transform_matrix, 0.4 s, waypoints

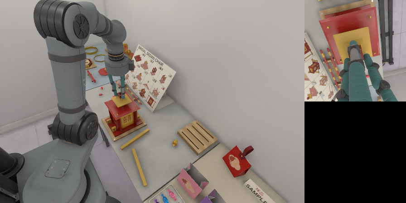R 404 298 987, 0 1 -100, -88 -48 -1, 33. Base. Camera 165 -252 1505, 45 56 -70, 80 -59 5
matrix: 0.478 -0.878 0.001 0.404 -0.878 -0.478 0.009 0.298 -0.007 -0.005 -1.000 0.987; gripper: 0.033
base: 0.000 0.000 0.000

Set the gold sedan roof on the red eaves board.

matrix: 0.479 -0.878 0.001 0.404 -0.878 -0.479 0.010 0.298 -0.008 -0.006 -1.000 0.962; gripper: 0.028
